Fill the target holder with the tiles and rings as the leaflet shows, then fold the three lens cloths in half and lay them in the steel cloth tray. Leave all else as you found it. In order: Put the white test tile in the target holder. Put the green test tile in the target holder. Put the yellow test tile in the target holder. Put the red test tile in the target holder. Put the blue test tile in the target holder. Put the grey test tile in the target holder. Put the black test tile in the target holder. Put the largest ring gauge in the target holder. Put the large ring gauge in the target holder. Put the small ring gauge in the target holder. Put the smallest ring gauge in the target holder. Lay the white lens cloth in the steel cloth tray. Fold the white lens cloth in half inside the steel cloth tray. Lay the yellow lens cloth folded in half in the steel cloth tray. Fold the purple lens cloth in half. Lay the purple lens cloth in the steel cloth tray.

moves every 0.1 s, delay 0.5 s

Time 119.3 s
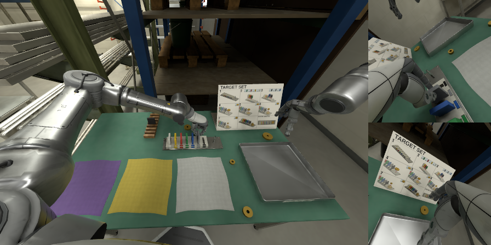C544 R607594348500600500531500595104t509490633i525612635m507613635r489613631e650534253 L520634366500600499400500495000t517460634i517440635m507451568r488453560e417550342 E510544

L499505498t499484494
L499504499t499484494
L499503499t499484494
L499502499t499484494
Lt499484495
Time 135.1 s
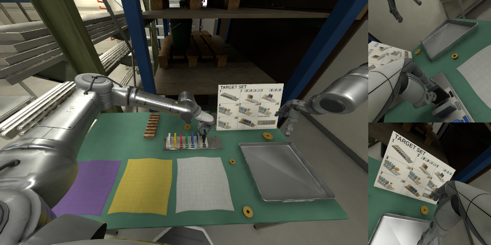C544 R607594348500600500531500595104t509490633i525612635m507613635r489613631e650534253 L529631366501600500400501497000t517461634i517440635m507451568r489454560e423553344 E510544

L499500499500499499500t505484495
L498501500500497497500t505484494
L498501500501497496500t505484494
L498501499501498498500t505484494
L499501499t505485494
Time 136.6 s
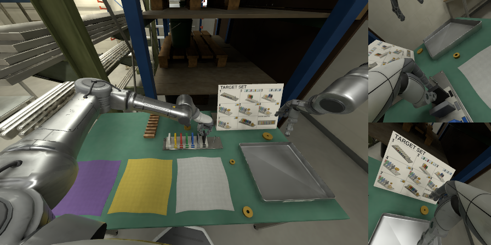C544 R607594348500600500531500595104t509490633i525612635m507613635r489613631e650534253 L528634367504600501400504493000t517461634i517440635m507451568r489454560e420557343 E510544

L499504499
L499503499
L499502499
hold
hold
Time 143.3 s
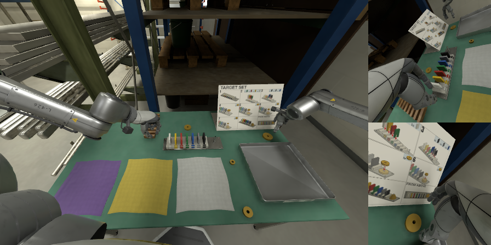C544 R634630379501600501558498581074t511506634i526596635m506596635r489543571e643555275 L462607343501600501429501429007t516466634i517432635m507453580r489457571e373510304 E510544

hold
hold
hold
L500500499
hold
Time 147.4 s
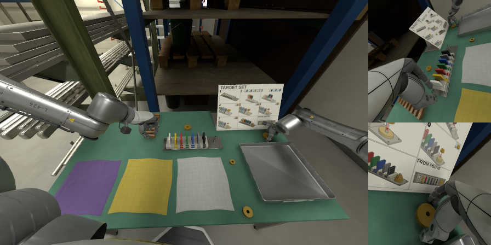C544 R635653380501600502558498581073t511506634i526595635m506595635r489543571e638569279 L461607343501600499430500428007t516466634i517432635m507453580r489457571e373507302 E510544

Rt501503500i500501500m500501500
Ri500497500m500498500
Rt500508499i500494499m500495499r500500497
Rt501512498i499492499m500492498
Rt500512498r500500497
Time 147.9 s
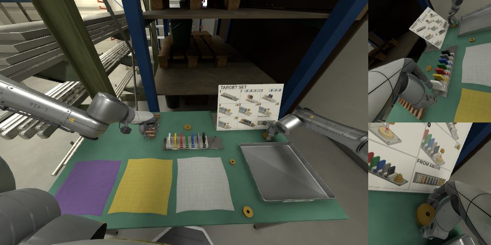C544 R635653380501600502559498581053t513515634i526584636m506584636r489543571e638569279 L461607343501600499430500428007t516466634i517432635m507453580r489457571e373507302 E510544

Rt501514498i499493499m500493498r500500497
Rt501514499m500493499r500500497
Rt501514499r500500497
Rt501514499r500501497
Rt501513498r500501497
R500497499t501513498r500501497
R499495499t500513498
R499493499t500514498r500501498
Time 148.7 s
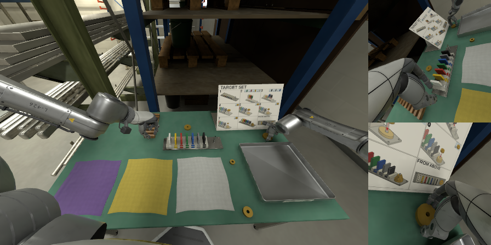C544 R635653380501600502559498581050t513516634i526583635m506582635r489543566e638569279 L461607343501600499430500428007t516466634i517432635m507453580r489457571e373507302 E510544

R499492499t500514498
R500492499t500514498r500501499
R500492499t500514498r500501499
R500494499t500514498
R500496499t500514498
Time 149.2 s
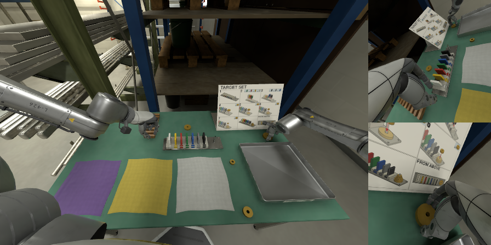C544 R635652379501600502559498581050t513516634i526583635m506582636r489545562e638568279 L461607343500600499430500428007t516466634i517432635m507453580r489457571e373507302 E510544

Rt500514498
Rt500514498
R499498499t500514498
Rt500514498
R499495499t500514498
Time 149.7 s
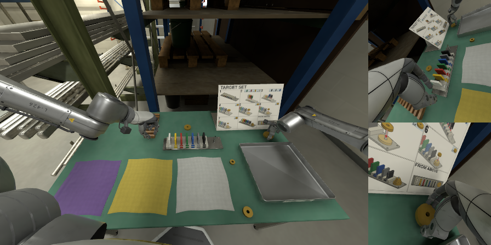C544 R635650379501600502559498581050t513516634i526583635m506582636r489546560e639567278 L461607343501600499430500428007t516466634i517432635m507453580r489457571e373507302 E510544

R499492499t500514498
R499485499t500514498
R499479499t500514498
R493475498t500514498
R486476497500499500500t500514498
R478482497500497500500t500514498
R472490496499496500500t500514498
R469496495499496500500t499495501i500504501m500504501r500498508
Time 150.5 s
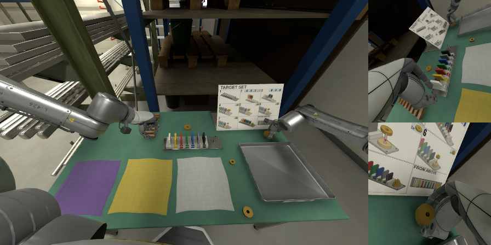C544 R635646379501600502559498581050t513516634i526583635m506582636r489546560e640564278 L461607343500600499430500428007t516466634i517432635m507453580r489457571e373507302 E510544

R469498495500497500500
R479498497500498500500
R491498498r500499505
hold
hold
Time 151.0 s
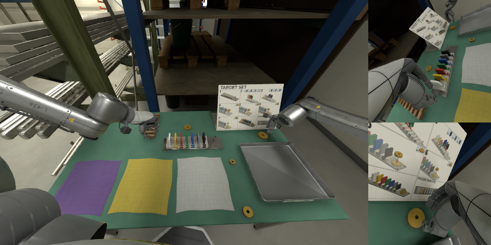C544 R625638378501600502555498583031t515529632i525576634m506576634r489546560e640560278 L461607343501600499430500428007t516466634i517432635m507453580r489457571e373507302 E510544

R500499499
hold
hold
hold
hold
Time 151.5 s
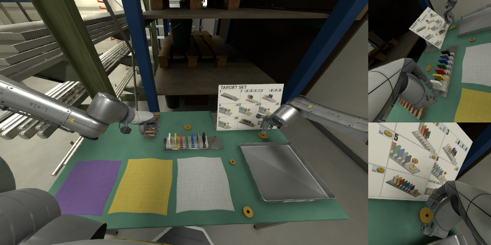C544 R618637377502600502553498585044t514521634i525581635m506581635r489543570e640560279 L461607343501600499430500428007t516466634i517432635m507453580r489457571e373507302 E510544

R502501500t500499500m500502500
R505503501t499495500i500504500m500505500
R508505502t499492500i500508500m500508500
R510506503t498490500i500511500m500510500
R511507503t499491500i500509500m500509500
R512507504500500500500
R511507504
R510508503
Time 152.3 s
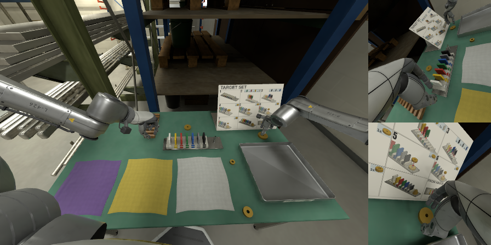C544 R620638378501600502553498585050t513518634i525584635m506584635r489543571e640561279 L461607343501600499430500428007t516466634i517432635m507453580r489457571e373507302 E510544

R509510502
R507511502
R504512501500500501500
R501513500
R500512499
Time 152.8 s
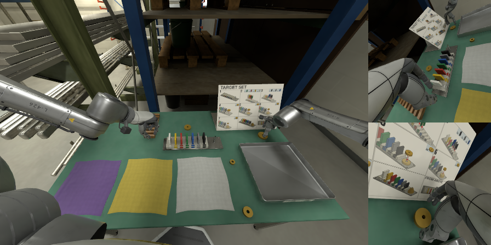C544 R626643380501600501553499585070t512508634i525594636m506594635r489543571e639563280 L461607343501600499430500428007t516466634i517432635m507453580r489457571e373507302 E510544

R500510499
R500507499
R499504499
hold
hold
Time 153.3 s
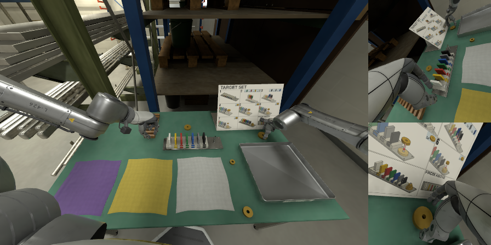C544 R628650382500600501553500585070t512508634i525594636m506594635r489543571e637567281 L461607343501600499430500428007t516466634i517432635m507453580r489457571e373507302 E510544

hold
R500499499
R500500499
hold
hold
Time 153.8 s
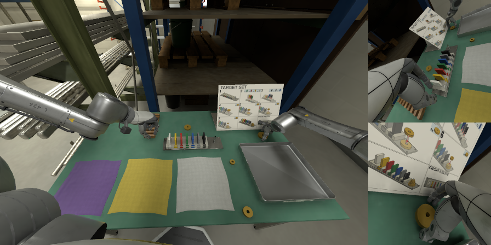C544 R628653382500600501553499585070t512508634i525594636m506594635r489543571e637568281 L461607343501600499430500428007t516466634i517432635m507453580r489457571e373507302 E510544

R499500499
hold
R500501499
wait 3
Rt501505500i500497500m500496500
R499501499t501506500i500495500m500495500
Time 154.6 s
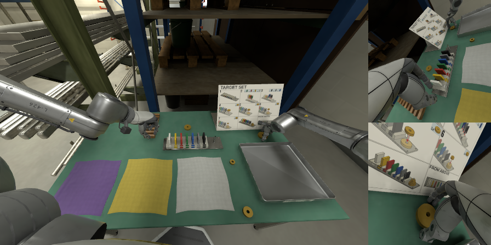C544 R628653382500600501553499585070t512508634i525594636m506594635r489543571e637569281 L461607343501600499430500428007t516466634i517432635m507453580r489457571e373507302 E510544

hold
R499500498t501505500i500495500m500495500
R500500499t501505500i500495500m500495500
Rt501505500i500495500m500495500
Ri500495500m500495500
Rt501505500i500495500m500495500
Ri500495500m500495500
Rt500500501i501500500m500495500
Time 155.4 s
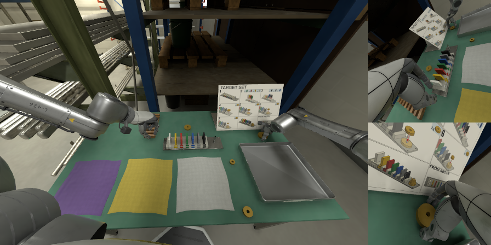C544 R628654382500600501553499585061t512512634i525588636m506590635r489543571e637569281 L461607343501600500430500428007t516466634i517432635m507453580r489457571e373507303 E510544

Rm500495500
Rt500503500i500498500m500499500
R499500498t501511499i499494499m500496499r500500498
Rt501518497i499490498m500493497r500500497
Rt501520497i499489498m500491497r500500497
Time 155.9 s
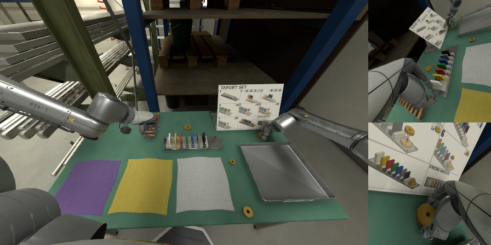C544 R628654382500600501553499585053t513514634i525583636m506584635r489543571e637569281 L461607343501600499430500428007t516466634i517432635m507453580r489457571e373507302 E510544

Rt501521497m500490498r500500497
Rt501520497i499489499r500500497
Rt501520497r500500497
Rt501520497r500500497
Rt501520497r500501497
Rt501520497r500501497
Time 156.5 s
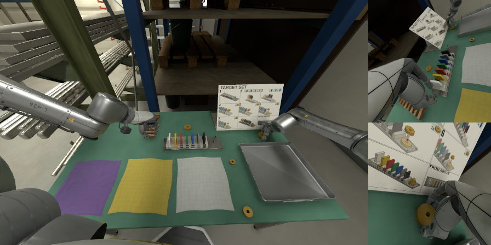C544 R628654381500600501553500585050t513516634i526582635m507582635r489543568e637569281 L461607343501600499430500428007t516466634i517432635m507453580r489457571e373507302 E510544

Rt501520497
R500499499t501520497r500501498
R500497499t501520497
R500496499t501521497r500502499
R500495500t501521497
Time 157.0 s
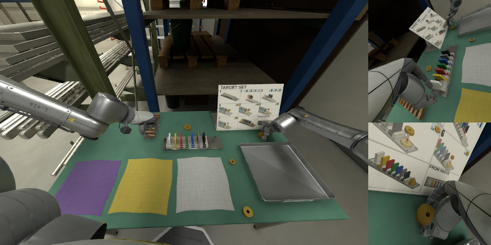C544 R628653382500600501553499585050t513516634i526581636m507582635r489544563e637569281 L461607343501600499430500428007t516466634i517432635m507453580r489457571e373507302 E510544

R499494499t501521497
R499495499t501521497
Rt501520497
Rt501520497
Rt501520497
Rt501520497
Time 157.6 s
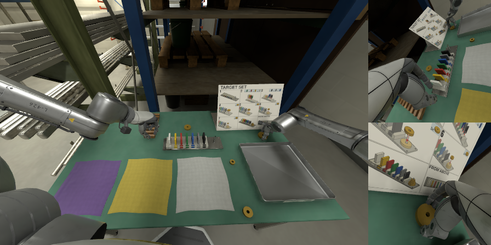C544 R628653381500600501553499585050t513516634i526581636m507582635r489546561e637568281 L461607343501600499430500428007t516466634i517432635m507453580r489457571e373507302 E510544

Rt501520497
Rt501520497
Rt501520497
Rt501520497
Rt501520497
Rt501520497
Rt501520497
Rt501520497
Rt501520497
Rt501520497
Rt501520497
Rt501520497
Rt501520497
Rt501520497
Rt501520497
Rt501520497
Rt501520497
Rt501520497
Rt501520497
Rt501520497
Rt501520497
Rt501520497
Rt501520497
Rt501520497
Rt501520497
Rt501520497
Rt501520497
Rt501520497
Rt501520497
Rt501520497
Rt501520497
R498497498t501521497
R495496498t501521497
R492496498t501520497
R488495498t501520497
R485494497t501520497
R483494497500499499500t501520497
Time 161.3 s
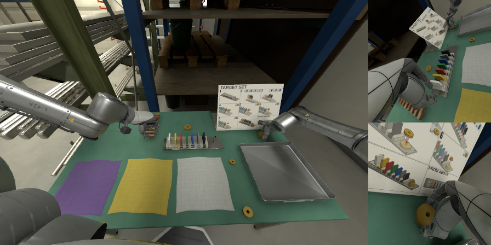C544 R628652381500600501553499585050t513516634i526581636m507582636r489546561e637568281 L461607343501600499430500428007t516466634i517432635m507453580r489457571e373507302 E510544

R481495497t501520497
R479496497500498500500t501520497
R479496497500497500500t501520497
R479497497500497500500t501520497
R479498497t500520497
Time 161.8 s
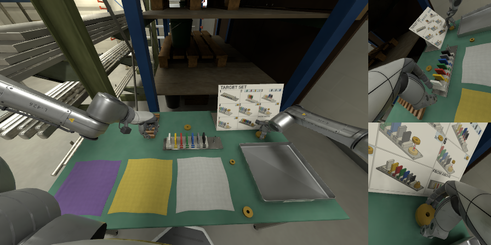C544 R622651380501600501552499585050t513516634i526581636m507582636r489546561e637567281 L461607343501600499430500428007t516466634i517432635m507453580r489457571e373507302 E510544

R479498496499498501500t500520497
R480498496499497500500t500520497
R480498497500497500500t500520497
R479498497500497500500t500520497
R479498497500497500500t500520497
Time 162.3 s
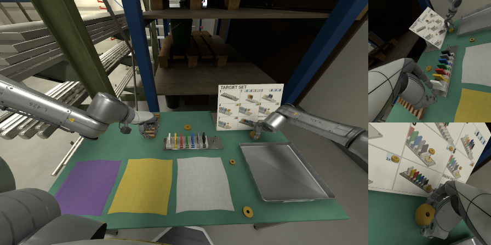C544 R611650379501600501549498587050t513516634i526581636m507582636r489546561e635567283 L461607343501600499430500428007t516466634i517432635m507453580r489457571e373507302 E510544

R479498497500497500500t500520497
R480498496500497500500t500520497
R480497496500497500500t500520497
R480497497500498500500t500520497
R479498497500498500500t500520497
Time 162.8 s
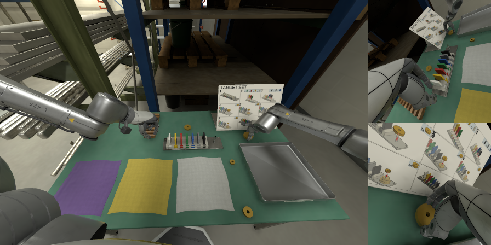C544 R600650378501600501544499590050t513516634i526581636m507582636r489546561e634568286 L461607343501600499430500428007t516466634i517432635m507453580r489457571e373507302 E510544

R479498497500497500500t500520497
R480498497500497500500t500520497
R481498497500497500500t500520497
R482498496t500520497
R484498497500498500500t500520497
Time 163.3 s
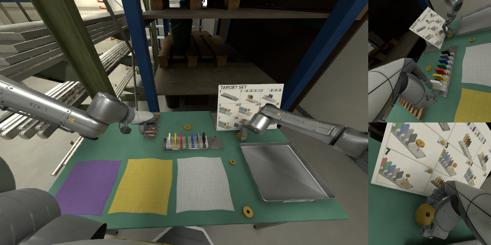C544 R589649377501600501540499592050t513516634i526581636m507582636r489546561e631569289 L461607343501600499430500428007t516466634i517432635m507453580r489457571e373507302 E510544

R487498498500498500500t500520496
R491498498t500520496
R494498498500499500500t500520497
Rt500520497
Rt500520497
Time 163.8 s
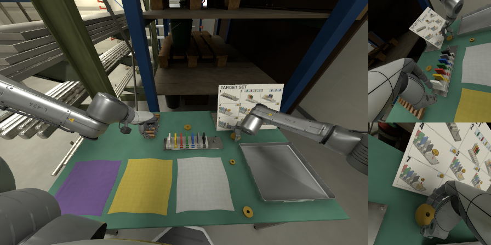C544 R579649376501600501536499593050t513516634i526581636m507582636r489546561e628570292 L461607343501600499430500428007t516466634i517432635m507453580r489457571e373507302 E510544

R500498499t500520497
Rt500520497
Rt500520497
Rt500520497m500492498
R499496499t500520497
R498494498t500520497
R497492498t500520497
R495489497500499501500t500520497
R493486497t500520497
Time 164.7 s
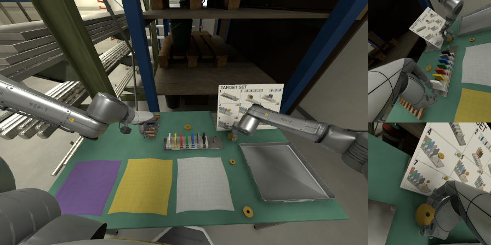C544 R576649375501600501534499594050t513516634i526581636m507582636r489546561e627570293 L461607343501600499430500428007t516466634i517432635m507453580r489457571e373507302 E510544

R493485497500498500500t500520497
R492483497t500520497
R491482497500498500500t500520497
R489482497t500520497
R488484496500498500500t500520497
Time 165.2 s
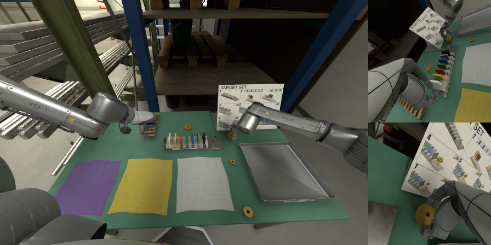C544 R574646375500600501533499594050t513516634i526581636m507582636r489546561e627569293 L461607343501600499430500428007t516466634i517432635m507453580r489457571e373507302 E510544

R487486496t500520497
R485489495500498501500t500520497
R483492494500498501500t500520497
R483494494t500520497
R482496494501498500500t500520497
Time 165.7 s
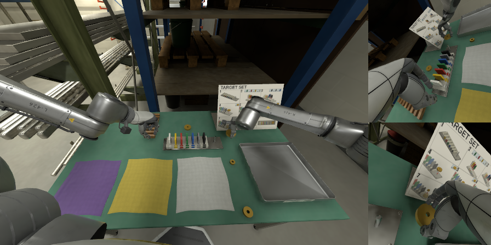C544 R569637374500600501530499595050t513516634i526581636m507582636r489546561e627564295 L461607343501600499430500428007t516466634i517432635m507453580r489457571e373507302 E510544

R482497494501498500500t500520497
R482498494500498500500t500520497
R482498494500498501500t500520497
R482499494t500520497
R482499494501499500500t500520497
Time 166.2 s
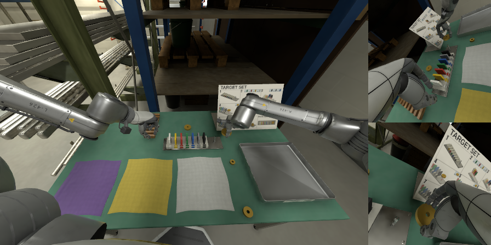C544 R560633371500600502527498596050t513516634i526581636m507582636r489546561e624563297 L462607343501600499430500428007t516466634i517432635m507453580r489457571e373507302 E510544

R484498495501498500500t500520497
R487499496t500520497e493508504
R492502496t500520497e494508503
R496504497t500520497
R498502499t500520497
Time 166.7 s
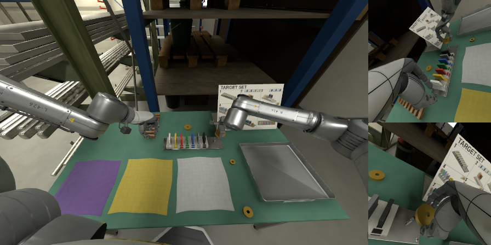C544 R550633369499600503524498597050t513516634i526581636m507582636r489546561e620565301 L462607343501600499430500428007t516466634i517432635m507453580r489457571e373507302 E510544

R500501499t500520497
Rt500520497
Rt500520497
Rt500520497
Rt500520497
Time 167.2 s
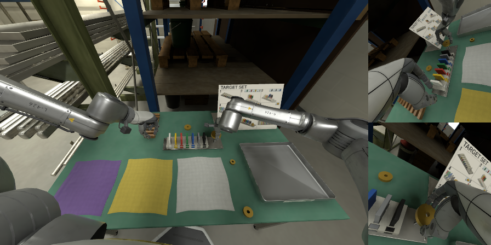C544 R545635368499600503523498597050t513516634i526581636m507582636r489546561e617567303 L462607343501600499430500428007t516466634i517432635m507453580r489457571e373507302 E510544

Rt500520497
Rt500520497
R501498498t500520497
Rt500520497
Rt500520497
Rt500520497
Rt500520497
Rt500520497
R500500499500499500500t500520497
R500501499501499499500t500520497
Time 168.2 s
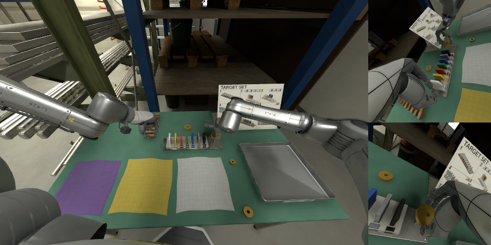C544 R546635367499600503523498597050t513516634i526581636m507582636r489546561e618567302 L462607343501600499430500428007t516466634i517432635m507453580r489457571e373507302 E510544

R500502499t500520497
R500502499t500520497
R500502499t500520497
R500501499t500520497
R501501499t500520497
R501502499t500520497
R501502499t500520497
R500502499t500520497
